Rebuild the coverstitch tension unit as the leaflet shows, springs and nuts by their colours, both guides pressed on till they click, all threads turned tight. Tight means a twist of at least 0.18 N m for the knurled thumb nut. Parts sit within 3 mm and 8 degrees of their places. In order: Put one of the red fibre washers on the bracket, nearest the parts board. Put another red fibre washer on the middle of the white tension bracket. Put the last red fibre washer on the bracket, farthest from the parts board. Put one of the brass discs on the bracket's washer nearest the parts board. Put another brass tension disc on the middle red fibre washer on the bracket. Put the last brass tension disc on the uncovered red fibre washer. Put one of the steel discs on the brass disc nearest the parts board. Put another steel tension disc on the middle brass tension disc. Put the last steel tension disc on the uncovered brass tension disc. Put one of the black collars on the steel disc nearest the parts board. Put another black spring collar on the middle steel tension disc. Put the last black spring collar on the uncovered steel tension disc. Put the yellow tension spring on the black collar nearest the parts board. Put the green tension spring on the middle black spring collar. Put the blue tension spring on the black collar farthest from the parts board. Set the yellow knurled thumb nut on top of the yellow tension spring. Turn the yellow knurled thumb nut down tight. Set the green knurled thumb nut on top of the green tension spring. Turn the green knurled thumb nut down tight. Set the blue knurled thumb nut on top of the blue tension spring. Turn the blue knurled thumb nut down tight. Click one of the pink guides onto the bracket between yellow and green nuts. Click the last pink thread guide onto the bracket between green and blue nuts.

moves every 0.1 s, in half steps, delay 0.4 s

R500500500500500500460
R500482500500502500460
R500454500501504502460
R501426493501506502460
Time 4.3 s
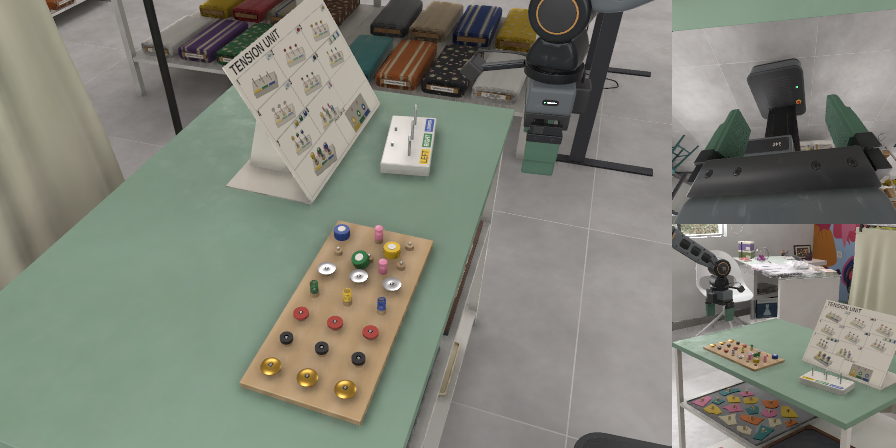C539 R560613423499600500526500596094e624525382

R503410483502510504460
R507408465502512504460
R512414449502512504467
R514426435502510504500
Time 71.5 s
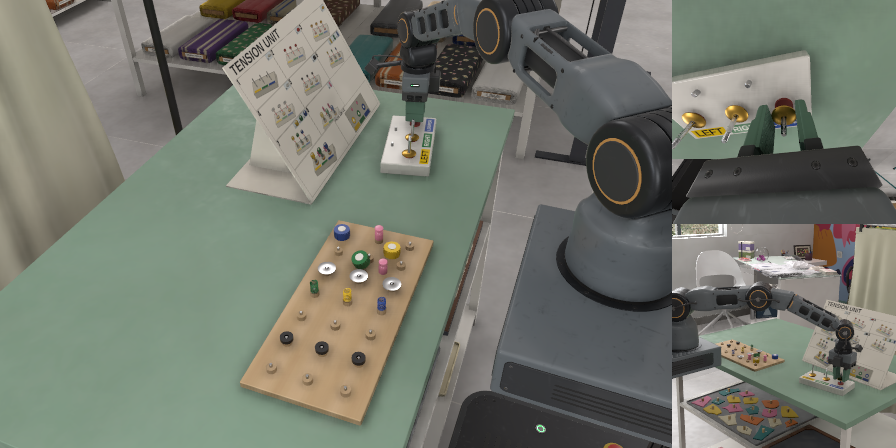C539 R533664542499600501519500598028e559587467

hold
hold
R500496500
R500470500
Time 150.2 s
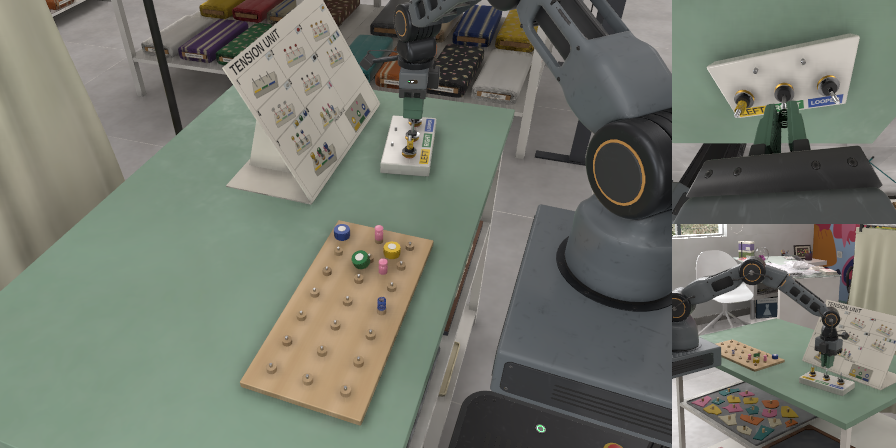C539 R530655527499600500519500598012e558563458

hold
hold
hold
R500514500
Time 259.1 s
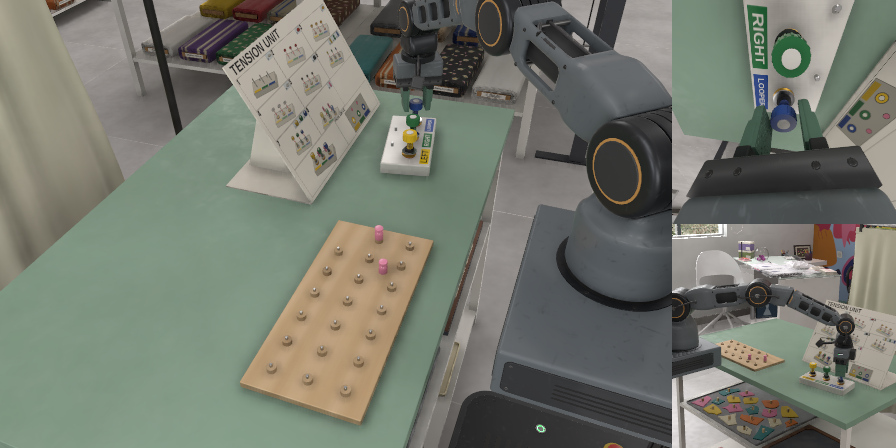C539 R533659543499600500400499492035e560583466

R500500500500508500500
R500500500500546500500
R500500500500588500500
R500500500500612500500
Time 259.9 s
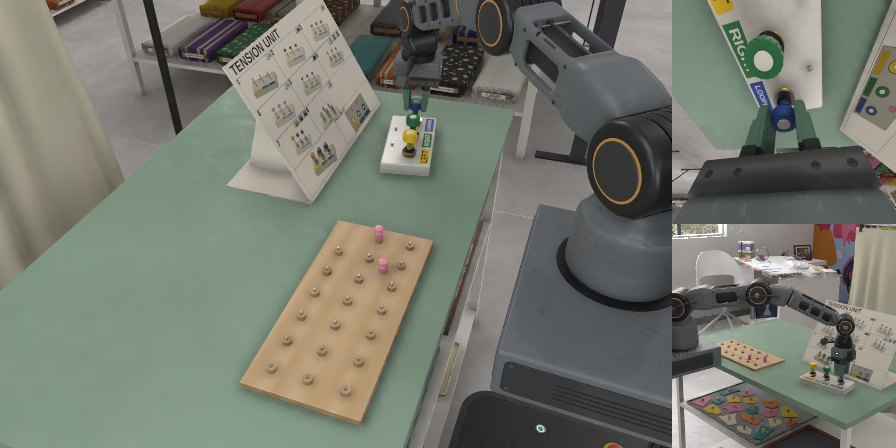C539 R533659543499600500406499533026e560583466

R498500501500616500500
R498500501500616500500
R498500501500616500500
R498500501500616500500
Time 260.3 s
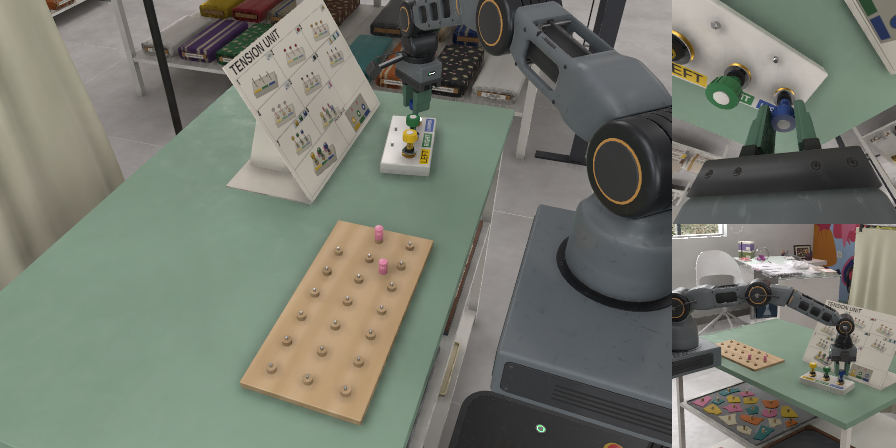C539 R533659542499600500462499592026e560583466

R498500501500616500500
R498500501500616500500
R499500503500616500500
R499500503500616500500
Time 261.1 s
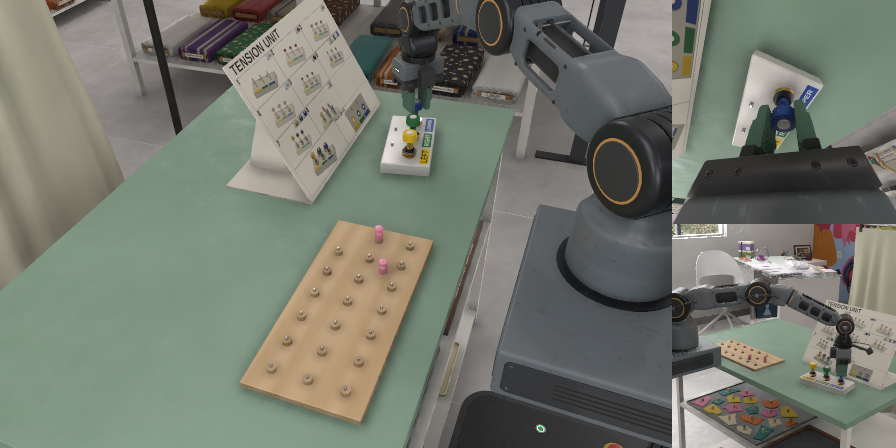C539 R533659542499600500596501529026e560583466

R501500502500616500500
R501500502501616502500
R501500502500616500500
R501500502500616500500
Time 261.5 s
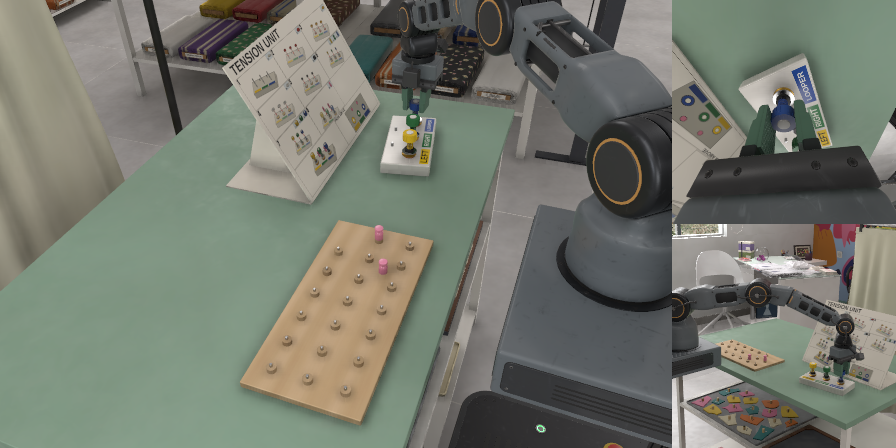C539 R533659542499600500586501449026e560583466

R501500502500616500500
R501500502500616500500
R501500502500616500500
R500500500500616500500
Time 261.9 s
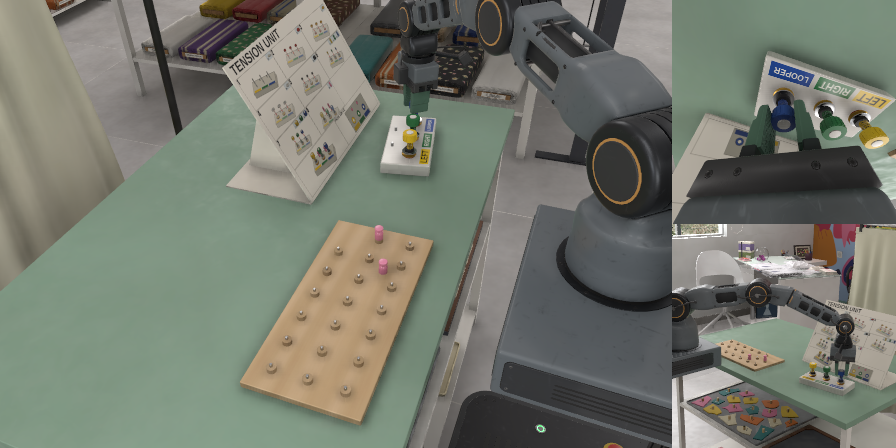C539 R533659542499600500520500402026e560583466

R500500500500608500510
R500500500500570500509
hold
hold
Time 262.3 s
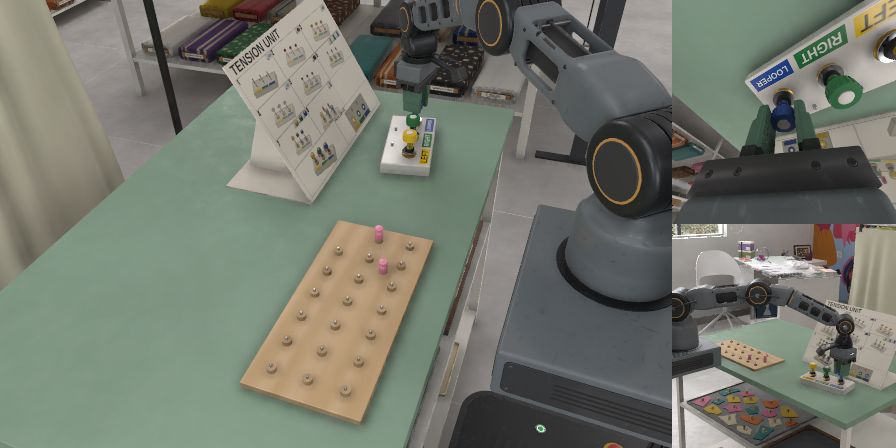C539 R533659542499600500441500420026e560583466

hold
hold
R499500498500492500500
R499500498500454500500
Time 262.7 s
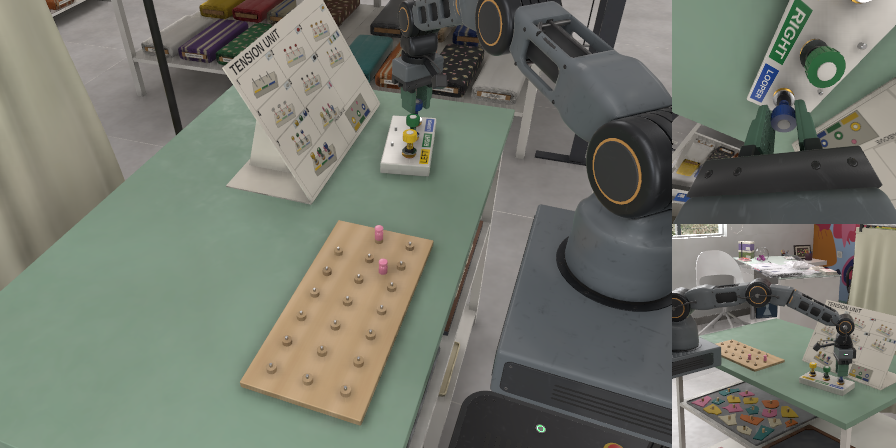C539 R533659543499600501413499450027e560583466

R498500501500412500500
R498500501500390500500
R500500500500384500500
R502500499500384500500
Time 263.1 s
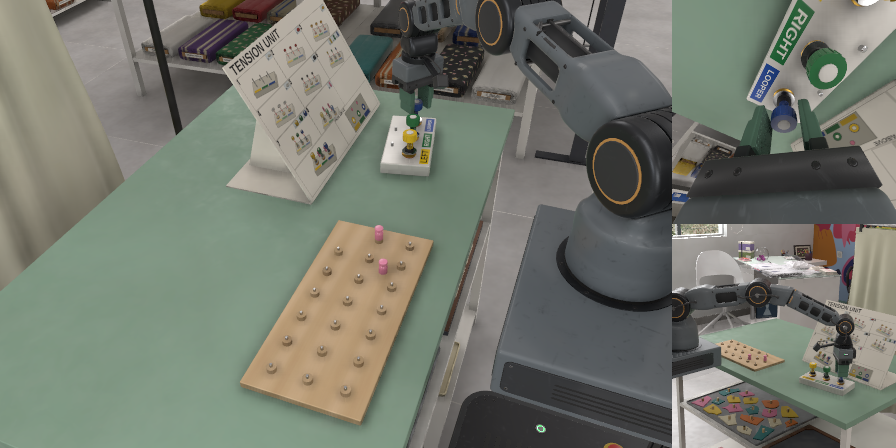C539 R533659542499600501416499446035e560583466

R500500500500384500500
R501500502500384500500
R500500500500384500500
R502500499500384500500
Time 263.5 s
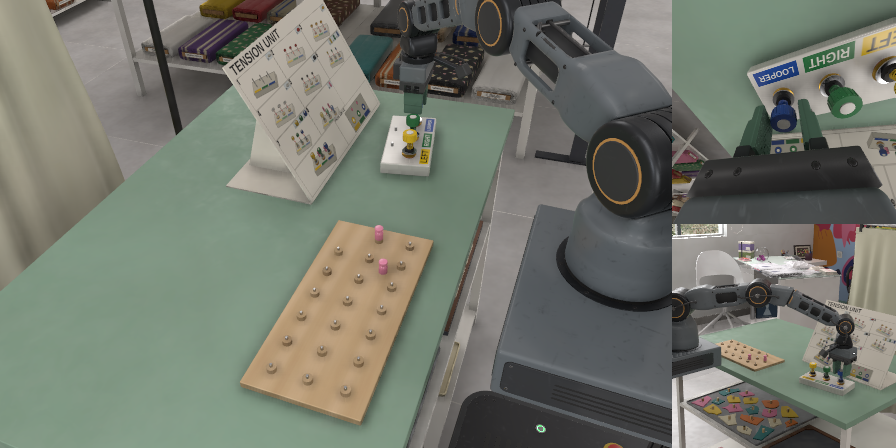C539 R533659542499600500479500402035e560583466

R502500499500384500500
R500500500500384500500
R500500500500384500500
R500500500500384500500
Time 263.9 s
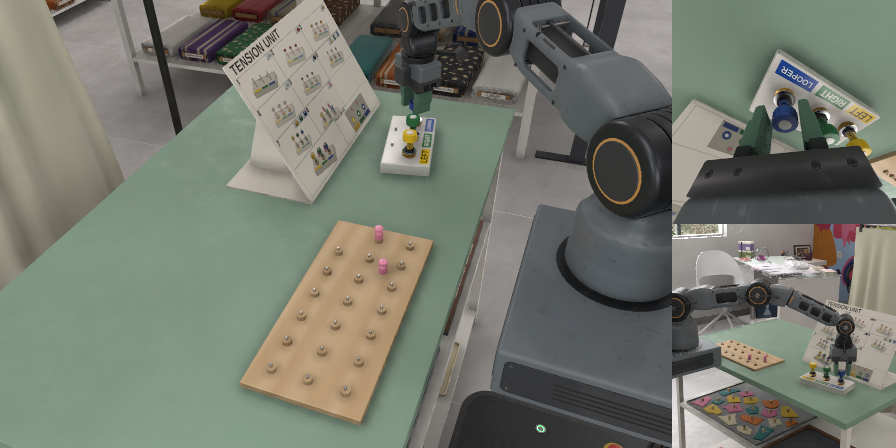C539 R533659542499600500558501419035e560583466

R500500500500386500500
R500500500500386500500
R500500500500384500500
R500500500500384500500
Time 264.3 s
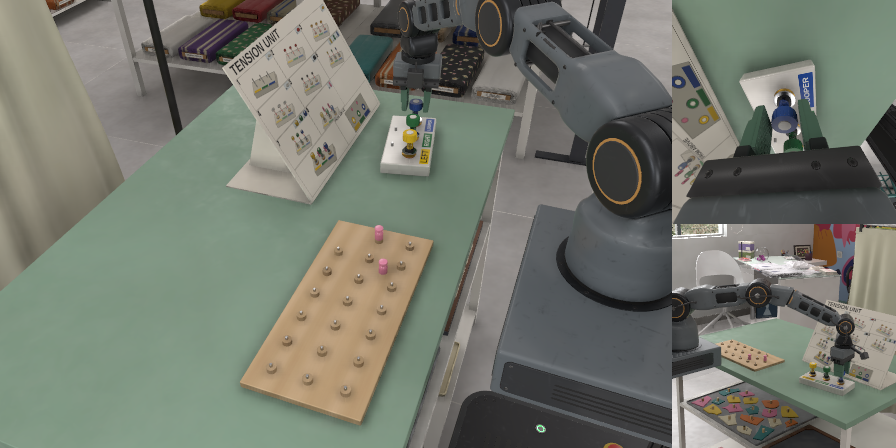C539 R533659542499600500599501489035e560583466

R500500500500384500500
R500500500500384500500
R500500500500384500500
R500500500502384499500
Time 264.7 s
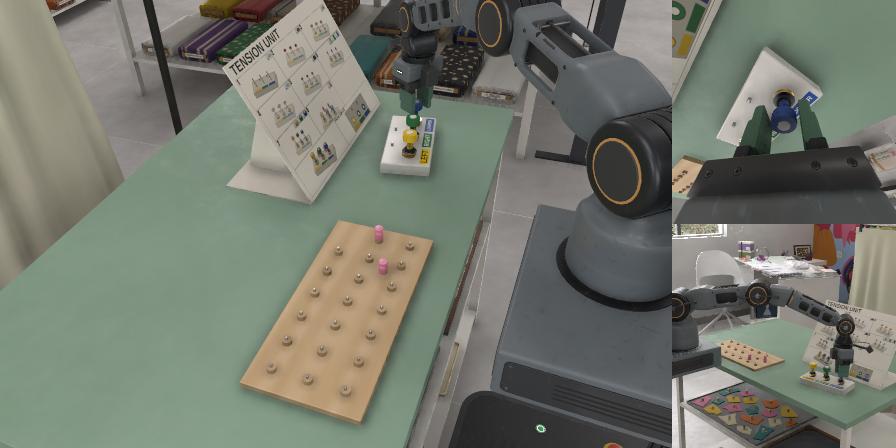C539 R533659543499600500582501557035e560583466

R500500500502384499500
R499498498500384500500
R500498500500384500500
R500500500500384500500
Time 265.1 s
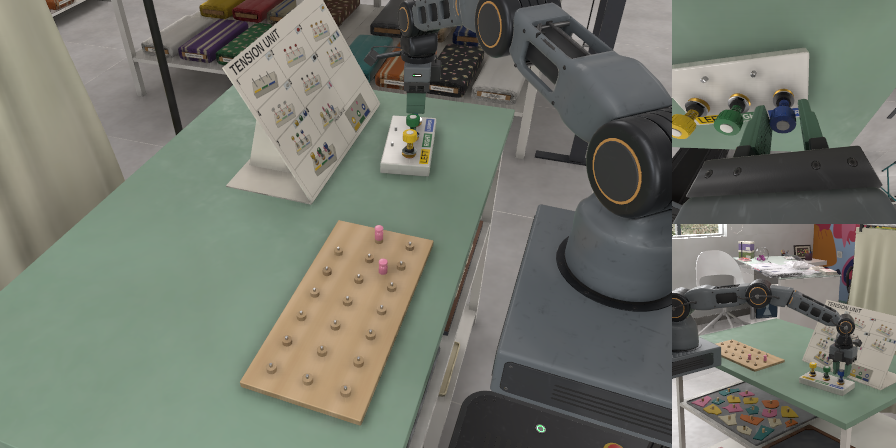C539 R533659543499600500502500600035e560584466

R500500500500384500500
R500500500500384500500
R500500500500392500500
R500500500500432500500
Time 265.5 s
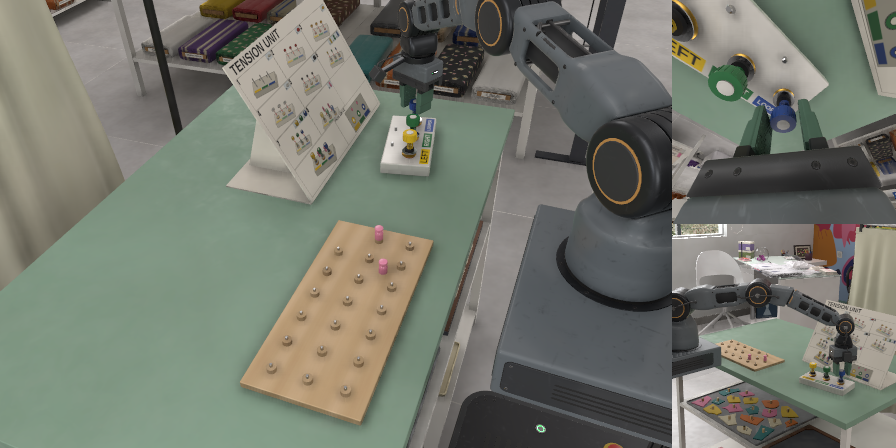C539 R533659542499600501427499568035e560583466

R500500500500474500500
hold
hold
R500500500500500500487
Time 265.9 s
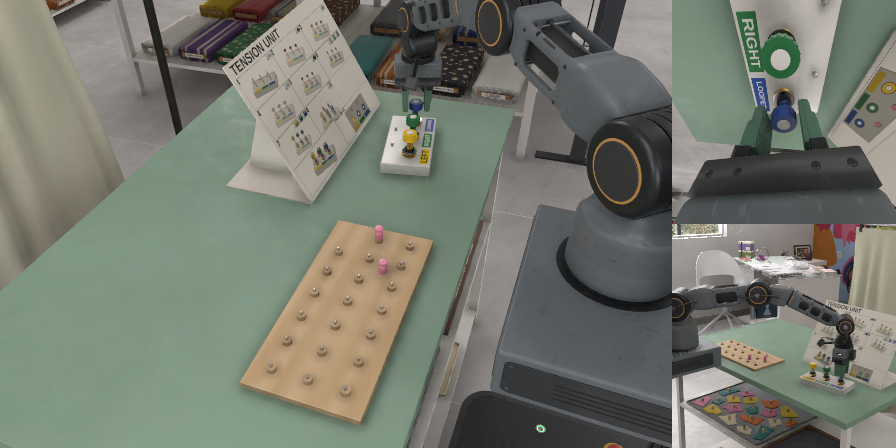C539 R533659542499600500400499497035e560583466

hold
hold
hold
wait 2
R500498500500508500500
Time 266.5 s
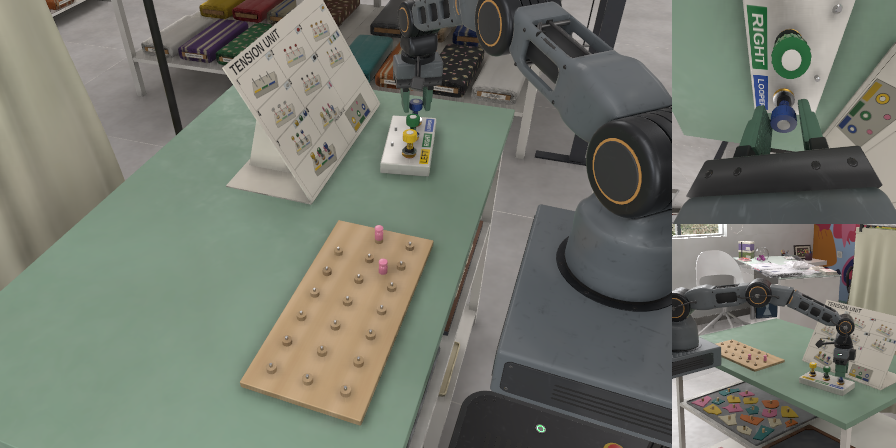C539 R533659542499600500400499492035e560583466

R500500500500546500500
R500500500500588500500
R500500500500610500500
R500500500500616500500
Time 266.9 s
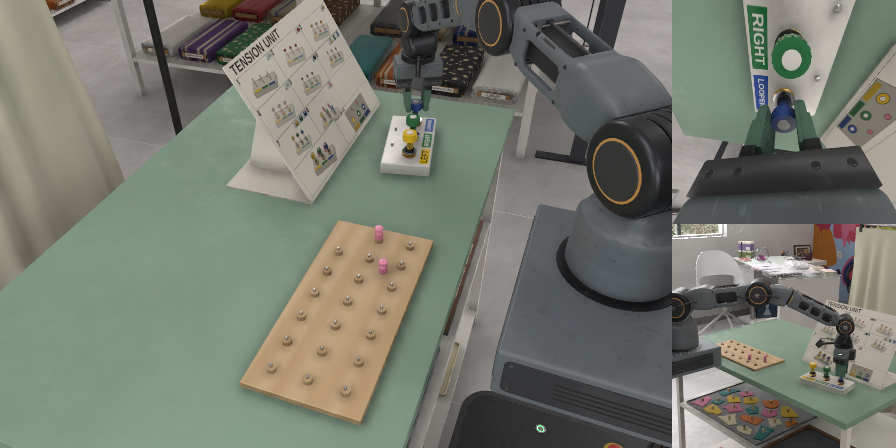C539 R533659542499600500400499493027e560583466

R500500500500616500500
R498500501500616500500
R498500501500616500500
R498500501500616500500
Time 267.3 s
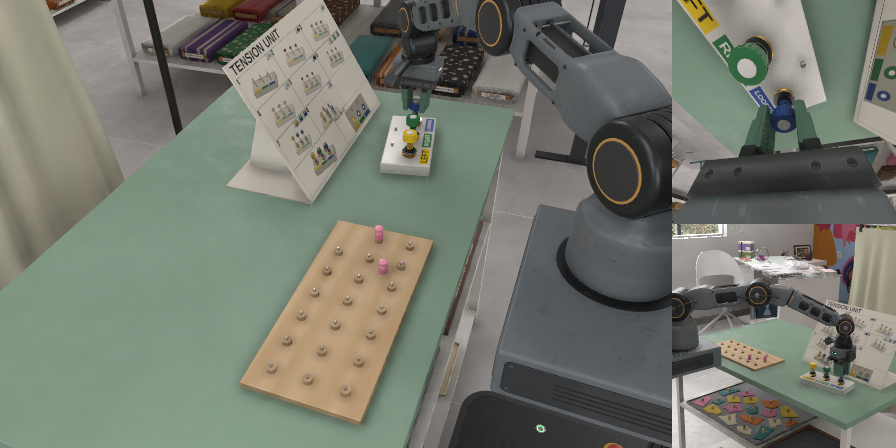C539 R533659542499600500410499543027e560583466

R498500501500616500500
R498500501500616500500
R498500501500616500500
R498500501500616500500
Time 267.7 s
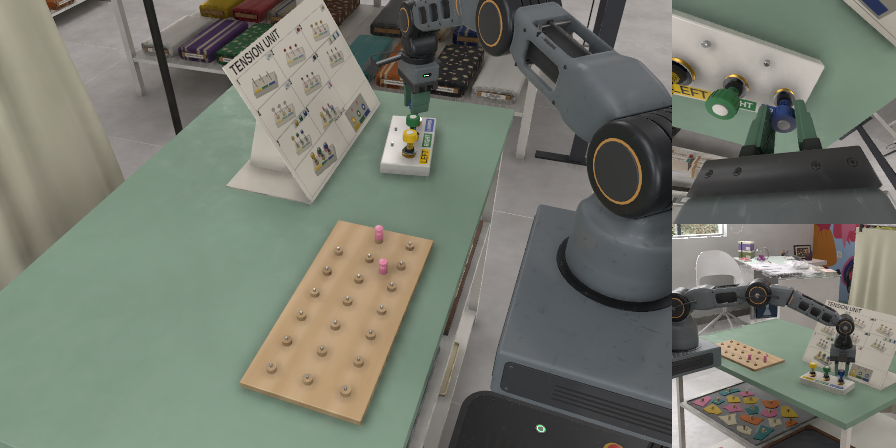C539 R533659542499600500482500598027e560583466

R498500501500616500500
R499500503500616500500
R499500503500616500500
R499500503500616500500
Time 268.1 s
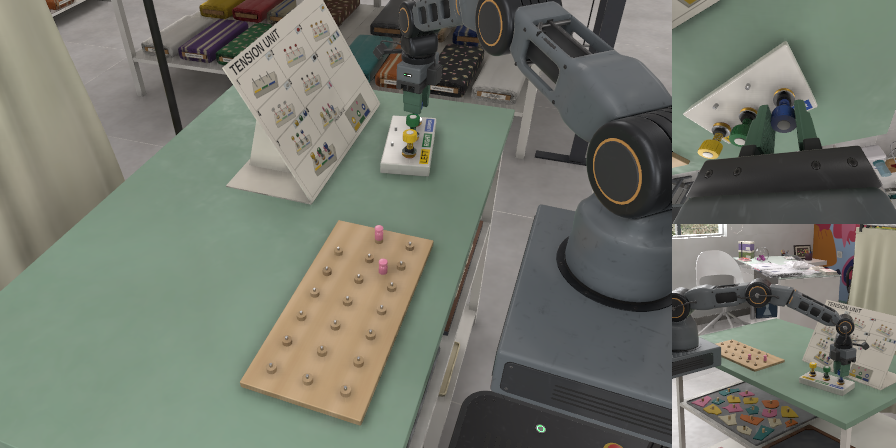C539 R533659542499600500561500580027e560583466

R499500503501616502500
R499500503500616500500
R499500503500616500500
R499500503500616500500
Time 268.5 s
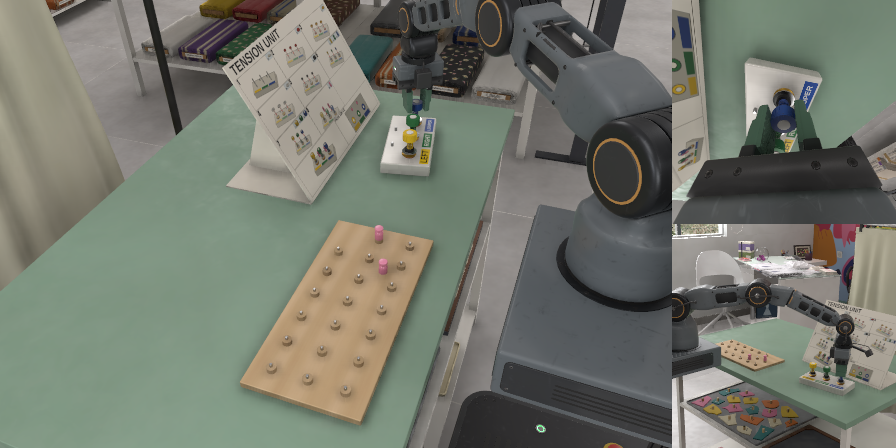C539 R533659542499600500600501509027e560583466

R501500502502616499500
R501500502502616499500
R501500502500616500500
R501500502500616500500
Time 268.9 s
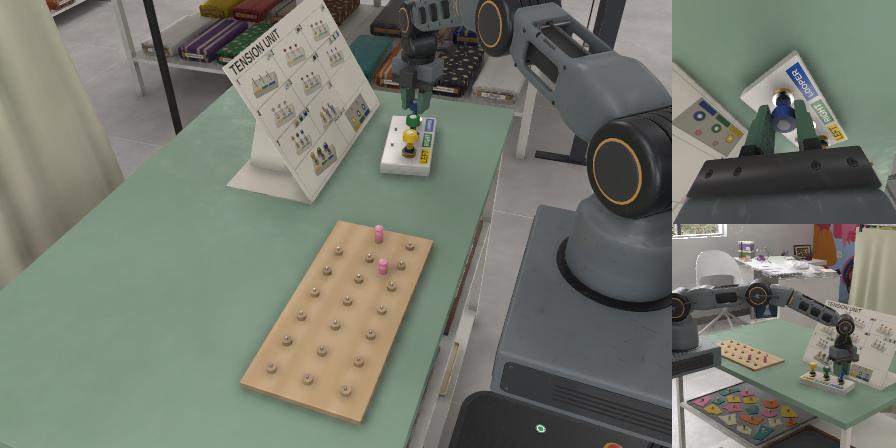C539 R533659542499600500580501440027e560583466

R501500502500616500500
R501500502500616500500
R500500500500616500500
R500500500500608500510
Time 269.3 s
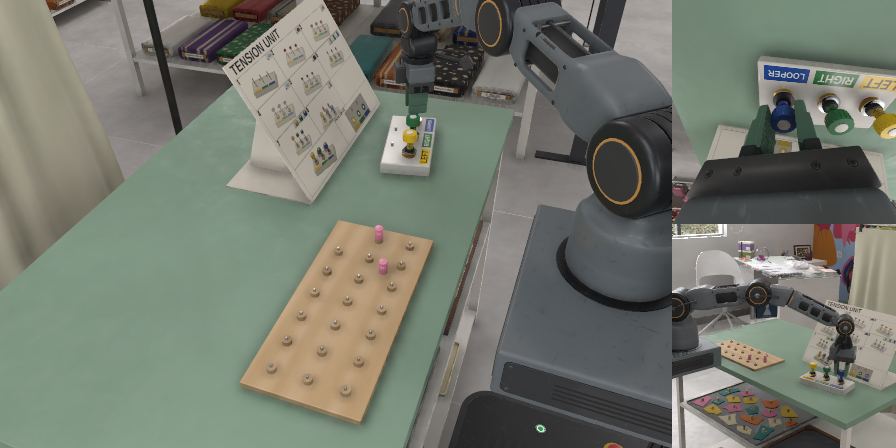C539 R533659542499600500499500400027e560583466

R500498500500570500508
hold
R500498500500504500500
hold
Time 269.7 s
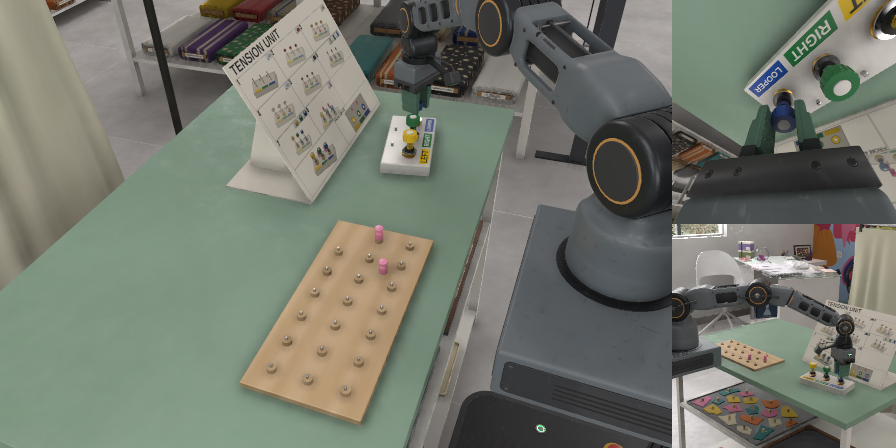C539 R533659542499600500426499433027e560583466

R500500500
R497502499500492500500
R497500499500454500500
R500500500500412500500
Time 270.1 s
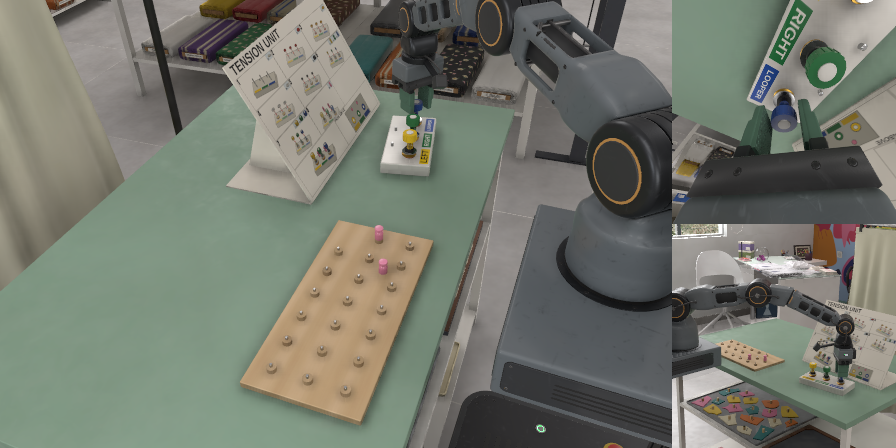C539 R533659542499600500413499450035e560583466

R500500500500388500500
R500500500500384500500
R500500500500384500500
R502500499500384500500
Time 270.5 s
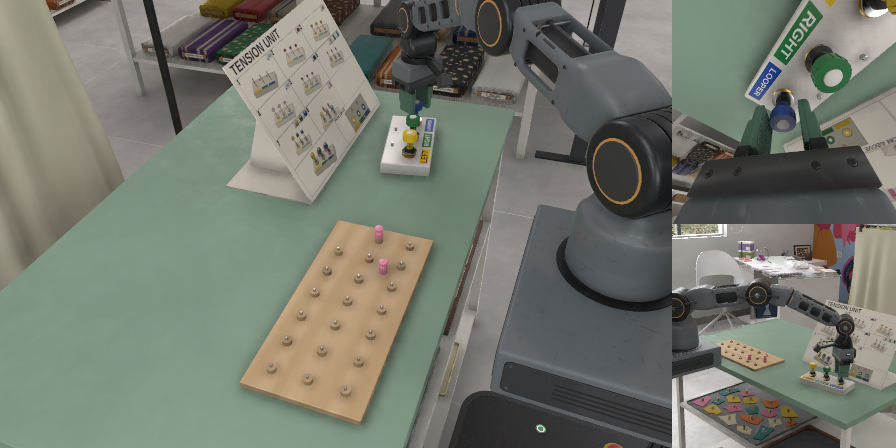C539 R533659542499600500426499433035e560583466

R502500499500384500500
R500500500500384500500
R501500502500384500500
R500500500500384500500
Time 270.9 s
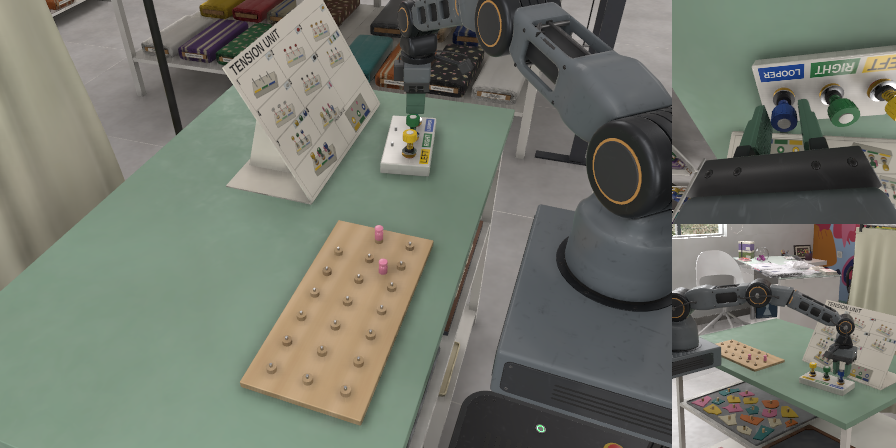C539 R533659542499600500500500400035e560583466

R500500500500384500500
R500500500500384500500
R500500500500384500500
R502500499500384500500
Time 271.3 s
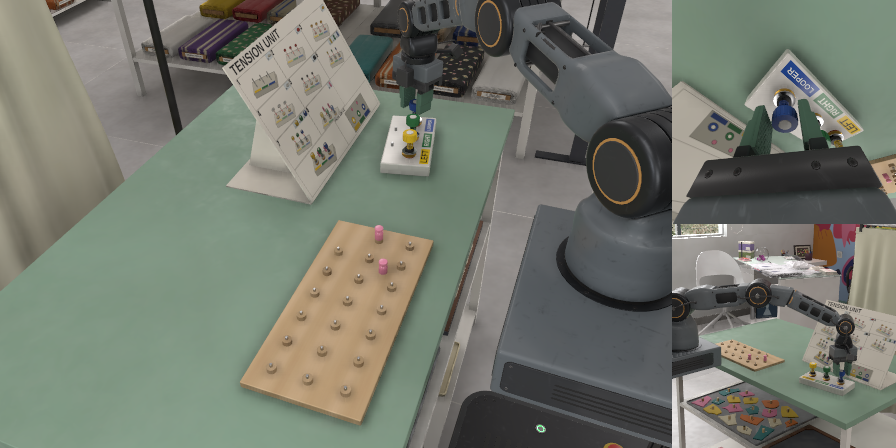C539 R533659543499600500574501433035e560583466

R500500500500384500500
R500500500500384500500
R500500500500386500500
R500500500500386500500
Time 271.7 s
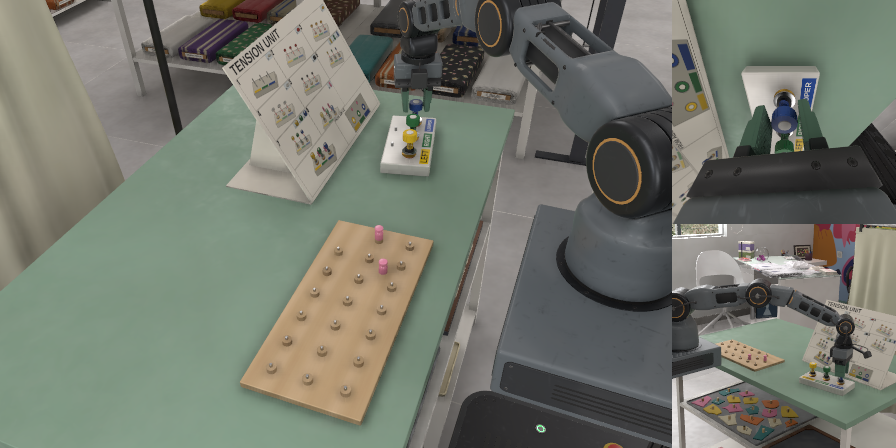C539 R533659543499600500600501509035e560583466

R500500500500384500500
R500500500500384500500
R500500500500384500500
R500500500500384500500
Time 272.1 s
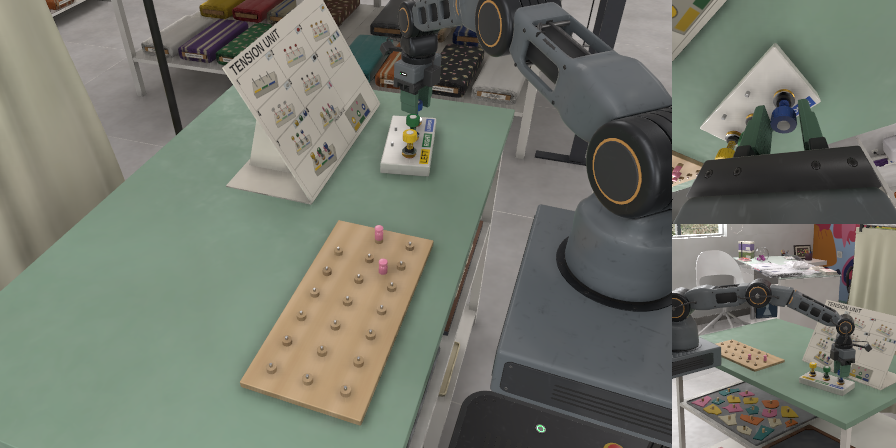C539 R533659543499600500560500580035e560583466

R499500498500384500500
R499500498500384500500
R500500500501384502500
R500500500501384502500
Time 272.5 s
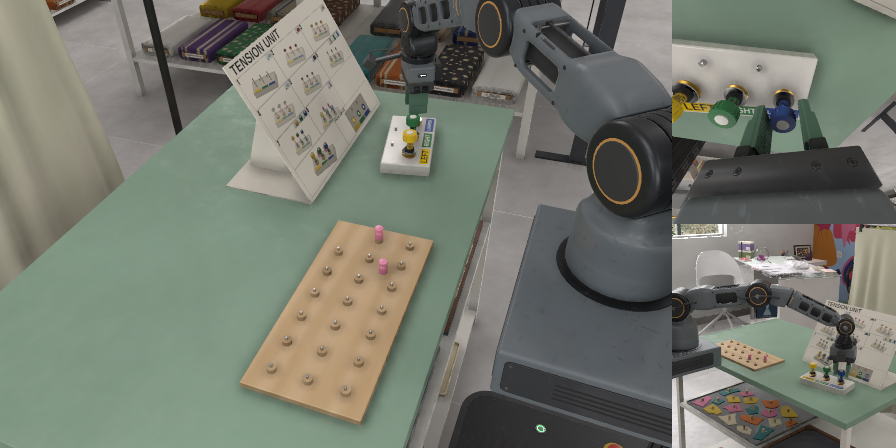C539 R533659543499600500481500598035e560584466

R500498500502384499500
R500498500502392499500
R500500500500432500500
R501500502500474500500
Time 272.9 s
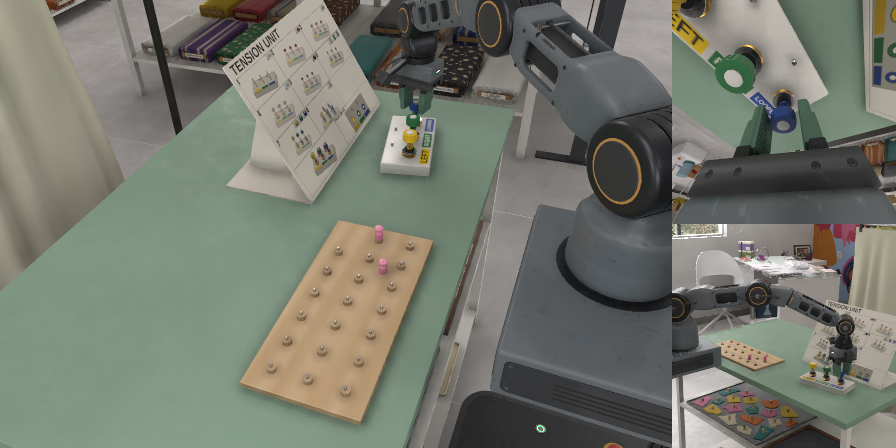C539 R533659542499600500414499552035e560583466

hold
hold
R500500500500500500487
hold
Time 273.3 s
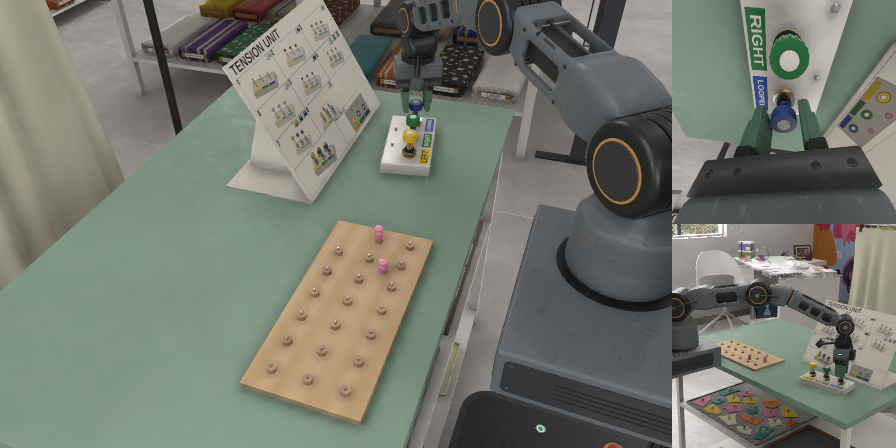C539 R533659542499600500400499494035e560583466

hold
hold
hold
hold
R499500498500508500500
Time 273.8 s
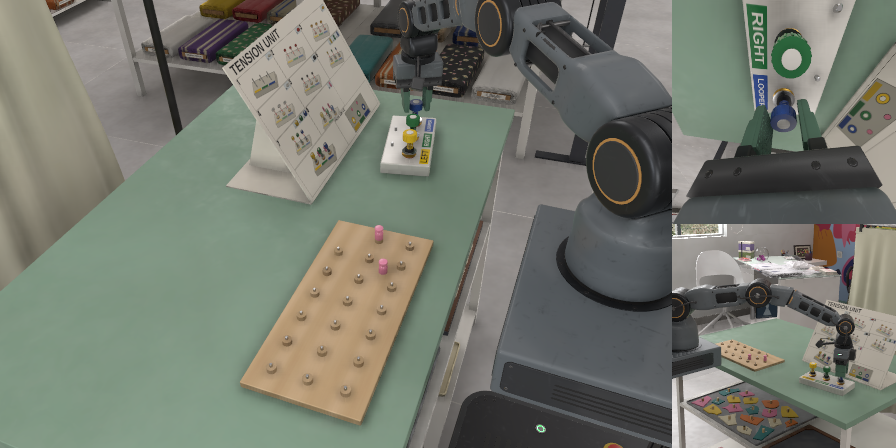C539 R533659543499600501400499492033e560583466

R499500498500546500500
R499500498500588500500
R499500498500612500500
R497500499500618500500
R497500499500616500500
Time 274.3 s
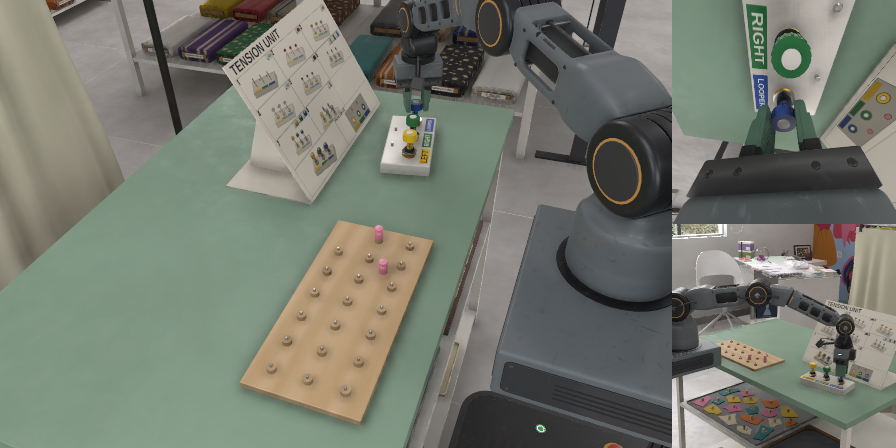C539 R533659543499600501400499494027e560583466

R497500499501616502500
R497500499501618502500
R497500499500618500500
R497500499500616500500
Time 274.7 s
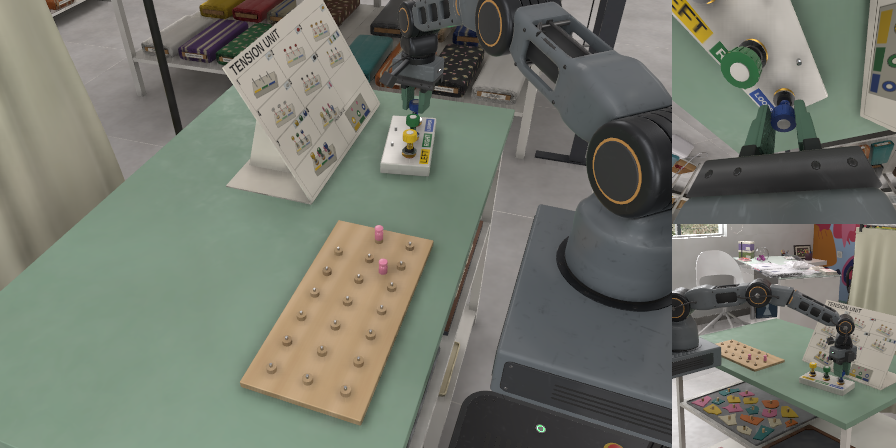C539 R533659543499600500421499561027e560583466

R496500500501616502500
R496500502501618502500
R496500502500618500500
R496500502500618500500
